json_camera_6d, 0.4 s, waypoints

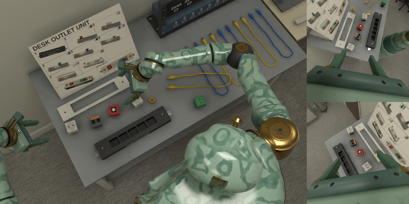R -115 -53 1262, -56 38 73, -18 -92 34, 110. L -411 108 1180, 47 -4 88, 58 77 -27, 69. Base. Camera 1430, -1 -33 -94
{"right": {"position": [-0.115, -0.053, 1.262], "rotation": [-0.807, -0.053, -0.589, -0.185, -0.923, 0.336], "gripper": 0.110}, "left": {"position": [-0.411, 0.108, 1.180], "rotation": [0.667, -0.635, -0.390, 0.576, 0.772, -0.271], "gripper": 0.069}, "base": [0.000, 0.000, 0.000]}

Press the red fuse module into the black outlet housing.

{"right": {"position": [-0.115, -0.020, 1.356], "rotation": [-0.807, -0.054, -0.589, -0.185, -0.923, 0.337], "gripper": 0.110}, "left": {"position": [-0.409, 0.141, 1.273], "rotation": [0.668, -0.634, -0.390, 0.575, 0.772, -0.271], "gripper": 0.069}, "base": [0.000, 0.000, 0.000]}
